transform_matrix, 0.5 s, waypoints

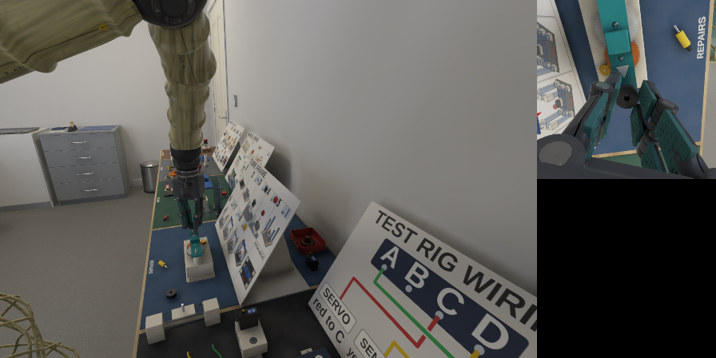R 624 -118 111, -1 -1 -100, -71 70 0, 22. Camera 356 -850 520, 58 74 -34, 79 -61 1
matrix: -0.704 -0.710 -0.008 0.624 -0.710 0.704 -0.006 -0.118 0.010 0.002 -1.000 0.111; gripper: 0.022

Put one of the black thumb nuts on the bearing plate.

matrix: -0.705 -0.709 -0.009 0.624 -0.709 0.705 -0.007 -0.118 0.011 0.002 -1.000 0.103; gripper: 0.013
